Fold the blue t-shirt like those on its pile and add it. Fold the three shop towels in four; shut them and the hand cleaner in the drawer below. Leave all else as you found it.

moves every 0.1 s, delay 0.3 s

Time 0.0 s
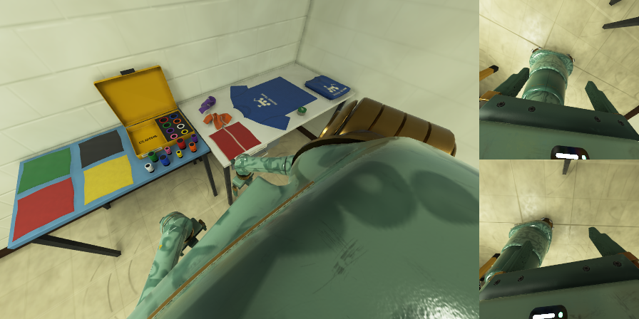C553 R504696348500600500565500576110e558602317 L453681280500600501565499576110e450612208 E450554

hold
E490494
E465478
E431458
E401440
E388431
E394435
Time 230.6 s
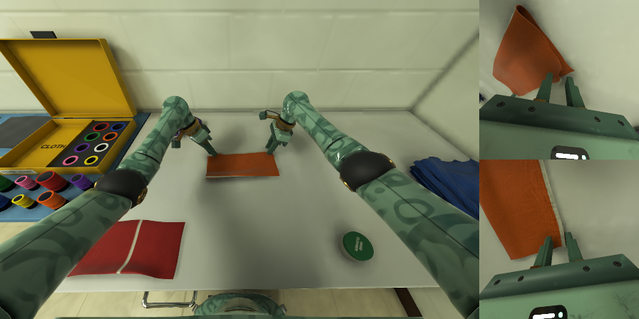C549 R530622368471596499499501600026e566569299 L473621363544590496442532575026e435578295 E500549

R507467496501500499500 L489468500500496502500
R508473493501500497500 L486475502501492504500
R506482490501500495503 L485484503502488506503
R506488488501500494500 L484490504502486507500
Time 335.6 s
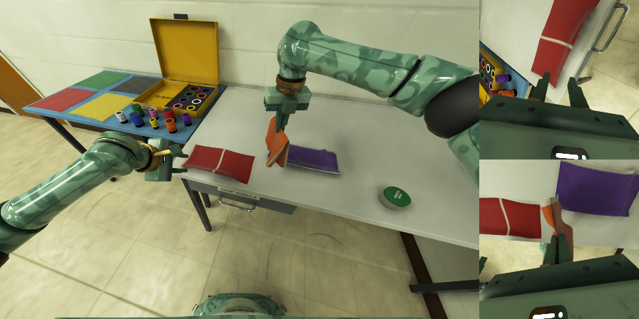C549 R531580349500600500600500504004e584532301 L458604332535576555494561421036e382581260 E500549

L527531478510510498500
L526532481509507497500
L526535483508504497500
L525536485508502496500
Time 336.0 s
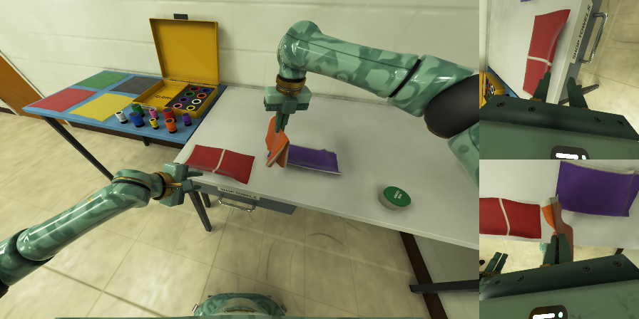C548 R531580349500600500600500504004e584532301 L470616322546567559483571432033e385590250 E500549

L525537484509502496500
L524536485508502496500
L525537490506501497500
L526536495504501498500
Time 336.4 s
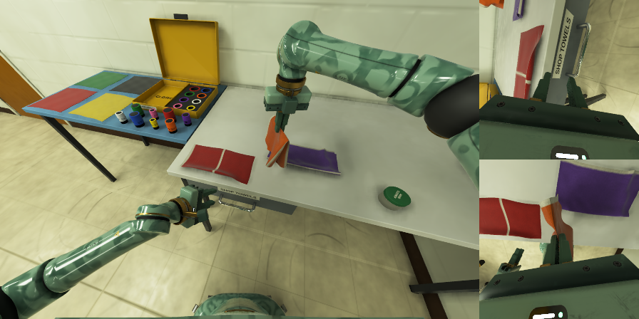C549 R531580349500600500600500504004e584532301 L480631316552557564484580442033e392600240 E500549

L522529499
L516521502501500500500
L508511502
hold
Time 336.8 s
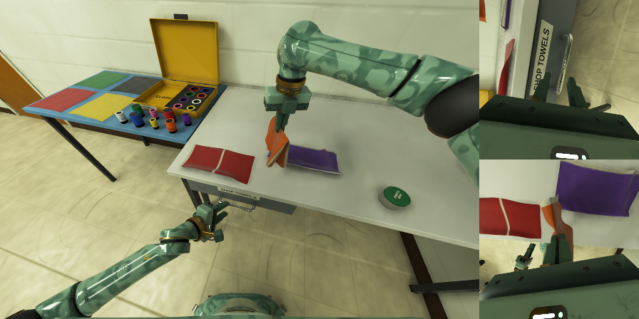C549 R531580349500600500600500504004e584532301 L490645313555551566485584448033e402608234 E500549

hold
hold
hold
L502501503
L504504506
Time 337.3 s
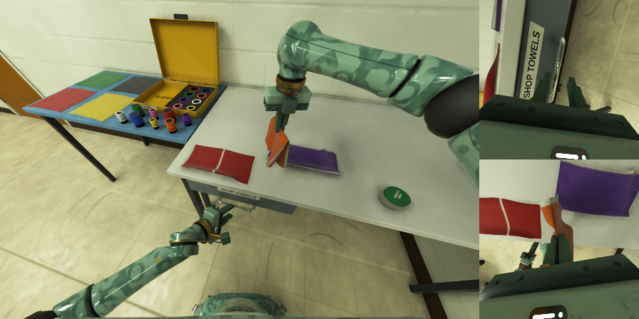C548 R531580349500600500600500504004e584532301 L493648314555551567485584448033e405610233 E500549

L506506509
L508507510
L509508511
L509508511
L507507509
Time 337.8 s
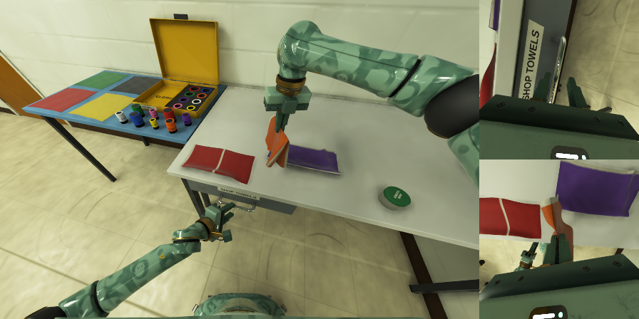C548 R531580349500600500600500504004e584532301 L494650317555551567485584448033e408611236 E500549

L505504506
L503502503
hold
hold
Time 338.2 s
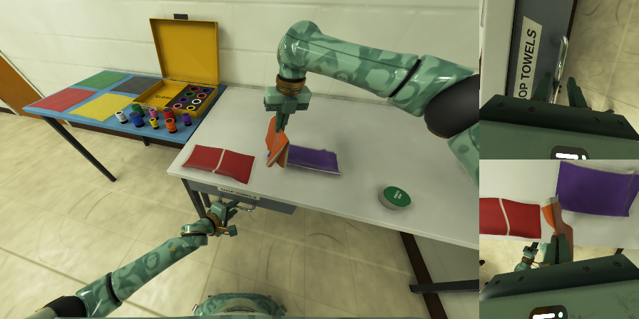C549 R531580349500600500600500504004e584532301 L498653321555551567485584448033e412612240 E500549

hold
L499500499500499500467
hold
L499503498499500500500
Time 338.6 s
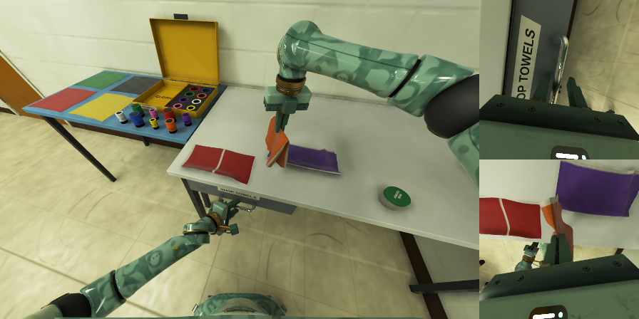C548 R531580349500600500600500504004e584532301 L498653322555551566485584448033e413612240 E500549

hold
hold
hold
L499504498
hold
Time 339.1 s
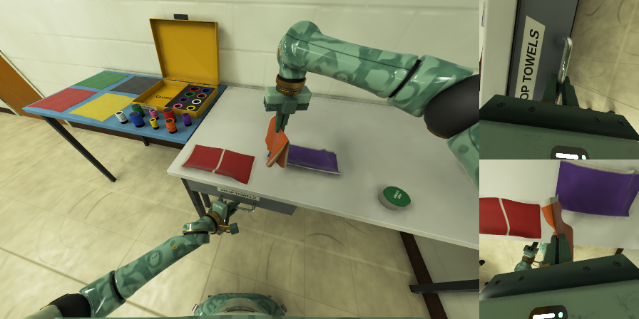C548 R531580349500600500600500504004e584532301 L498652322555550567486584448012e413612240 E500549

L499504496
L498504494
L498504493
L498504493
L498504493
L498504493
L498504493
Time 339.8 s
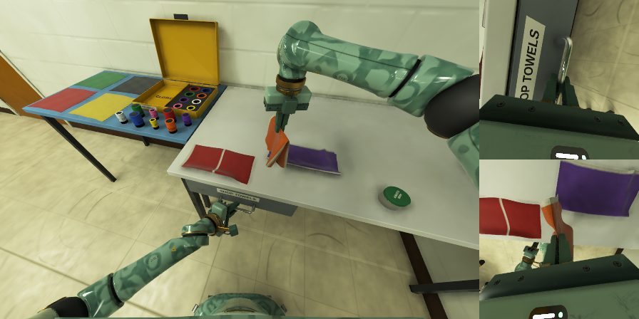C548 R531580349500600500600500504004e584532301 L498652320555550567486584448012e412612238 E500549

L498504493
L498504493
hold
L499505496
